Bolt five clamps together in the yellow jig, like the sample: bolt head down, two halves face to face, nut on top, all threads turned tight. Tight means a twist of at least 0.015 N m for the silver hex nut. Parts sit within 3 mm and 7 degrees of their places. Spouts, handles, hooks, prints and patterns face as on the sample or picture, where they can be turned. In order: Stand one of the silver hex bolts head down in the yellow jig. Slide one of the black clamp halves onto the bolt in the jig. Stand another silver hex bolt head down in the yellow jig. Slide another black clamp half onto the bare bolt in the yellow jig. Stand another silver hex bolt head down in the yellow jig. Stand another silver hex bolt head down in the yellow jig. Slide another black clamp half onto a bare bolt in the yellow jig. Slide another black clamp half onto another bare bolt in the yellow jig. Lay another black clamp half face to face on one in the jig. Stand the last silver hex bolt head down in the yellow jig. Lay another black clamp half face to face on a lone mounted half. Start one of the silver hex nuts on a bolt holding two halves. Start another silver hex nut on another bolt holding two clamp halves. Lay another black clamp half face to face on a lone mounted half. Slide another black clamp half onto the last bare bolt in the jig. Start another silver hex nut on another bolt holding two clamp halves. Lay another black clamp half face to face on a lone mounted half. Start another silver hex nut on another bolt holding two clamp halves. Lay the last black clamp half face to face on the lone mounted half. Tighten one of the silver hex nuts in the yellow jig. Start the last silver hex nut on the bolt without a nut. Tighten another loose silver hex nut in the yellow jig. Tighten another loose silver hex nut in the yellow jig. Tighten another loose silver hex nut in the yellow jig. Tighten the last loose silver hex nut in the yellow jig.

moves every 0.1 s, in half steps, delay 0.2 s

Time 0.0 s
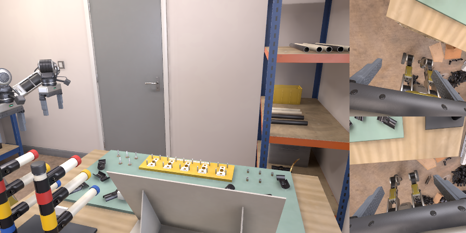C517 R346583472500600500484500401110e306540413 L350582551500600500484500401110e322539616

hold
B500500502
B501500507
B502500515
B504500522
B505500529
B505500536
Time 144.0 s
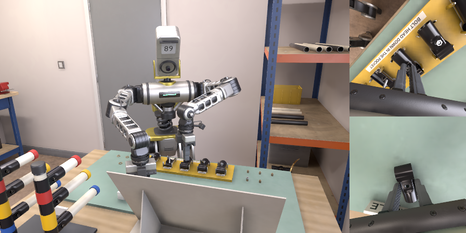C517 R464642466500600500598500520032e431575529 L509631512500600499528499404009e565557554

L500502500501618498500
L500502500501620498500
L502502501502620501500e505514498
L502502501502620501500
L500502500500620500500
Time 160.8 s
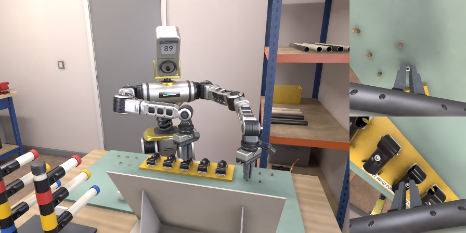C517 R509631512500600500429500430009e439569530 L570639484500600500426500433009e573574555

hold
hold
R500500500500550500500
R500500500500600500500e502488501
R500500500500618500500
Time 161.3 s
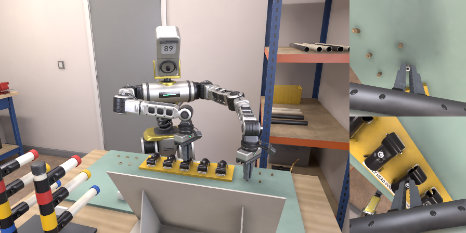C517 R509631512500600500429500429009e439569530 L570639484500600500426500433009e573574555

R500500500500620500500
R500500500500620500500
R500500500500620500500
R500500500500620500500
R500500500500620500500
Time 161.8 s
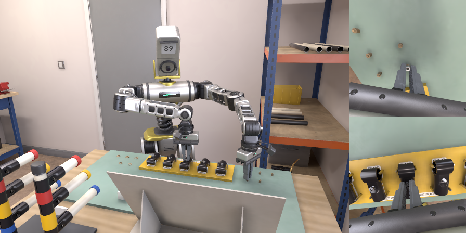C517 R509631512500600500405500531009e439567530 L570639484500600500426500433009e573574555

R500500500500618500500e504486502
R500500500500618500500
R500500500500620500500
R500500500500620500500
R500500500500620500500
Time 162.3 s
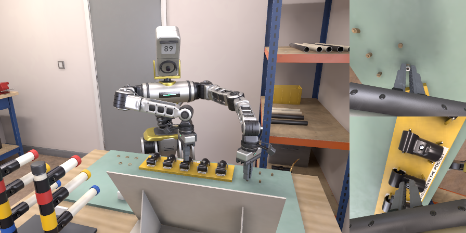C517 R509631512500600500487500599009e440564530 L570639484500600500426500433009e573575555

R500500500500620500500
R500500500500620500500
R500500500500620500500
R500500500500620500500
R500500500500620500500e505484503
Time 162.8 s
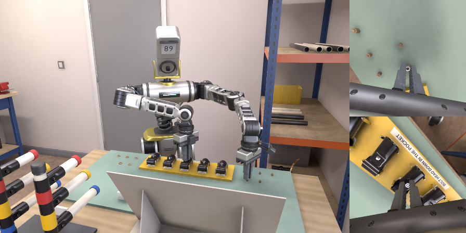C517 R509631512500600500584500555009e440562530 L570639484500600500426500433009e573574555

R500500500500620500500
R500500500500620500500
R500500500500618500500
R500500500500618500500
R500500500500620500500
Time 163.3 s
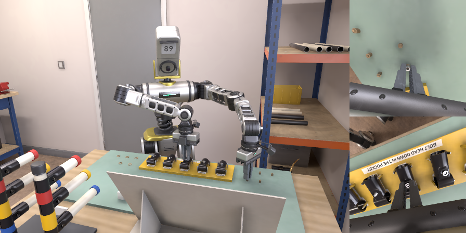C517 R509631512500600500586500448009e441559531 L570639484500600500426500433009e573574555

R500500500502612501510e511480506
R500500500502570501508
R500500500500526500500
hold
hold
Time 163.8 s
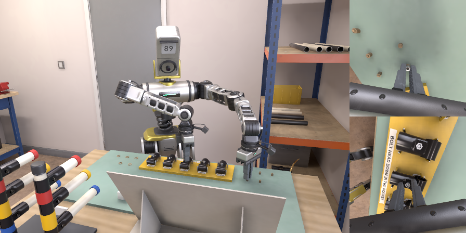C517 R509631512500600500516500401017e443555532 L570639484500600500426500433009e573574555

hold
R500500500500450500500
R500500500500400500500
R500500500500382500500
R500500500500380500500
R500500500500380500500
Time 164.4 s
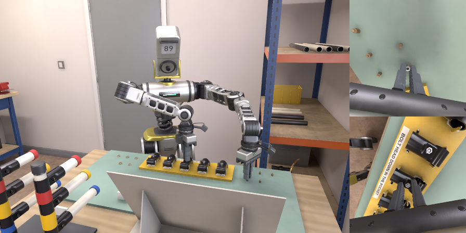C517 R509631512500600500549500413017e442556532 L570639484500600500426500433009e573574555

R500500500498380499500
R500500500498380499500
R500500500500380500500
R500500500500380500500
R498500499500380500500
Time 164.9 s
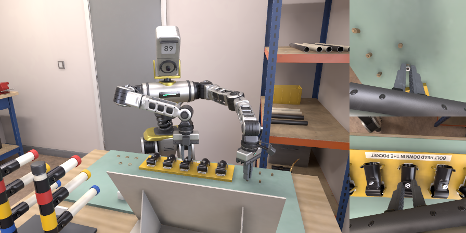C517 R509631512500600500600500507017e440561531 L570639484500600500426500433009e573574555

R500500500500380500500
R500500500500382500500e500504500
R500500500500382500500
R500500500500380500500
R500500500500380500500
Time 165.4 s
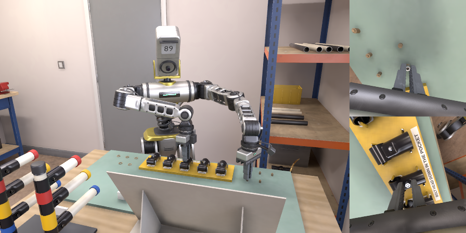C517 R509631512500600500537500593017e440564530 L570639484500600500426500433009e573574555

R500500500500380500500
R500500500500380500500
R500500500500380500500
R500500500500380500500
R500500500500380500500
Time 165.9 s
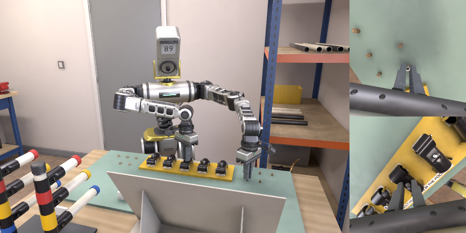C517 R509631512500600500433500574017e439566530 L570639484500600500426500433009e573575555

R500502500500380500500e503500499
R502500501500380500500
R502500501500382500500
R500500500500390500483
R498500499500430500500
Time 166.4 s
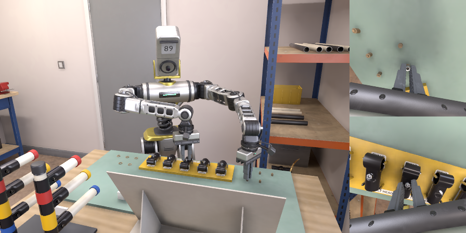C517 R509631512500600500404500471017e439567530 L570639484500600500426500433009e573574555

R500500500500474500500
hold
hold
hold
R500500500500548500500
